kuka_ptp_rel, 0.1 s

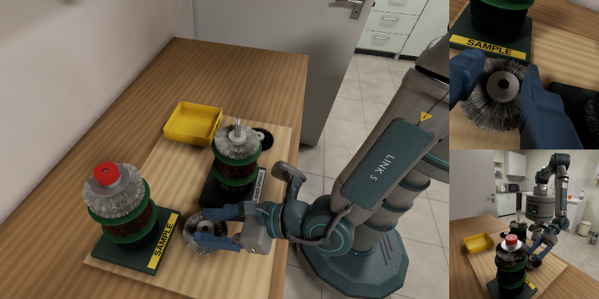R joints -44 75 83 -109 52 -25, 662 359 931, 86 -20 -47, -22 -98 2, 43. Torso joints 387. Camera 604 626 1443, 7 -67 -74, -99 -11 1

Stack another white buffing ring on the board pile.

PTP_REL {A1 -0.55, A2 -2.88, A3 3.58, A4 0.05, A5 0.42, A6 0.76}
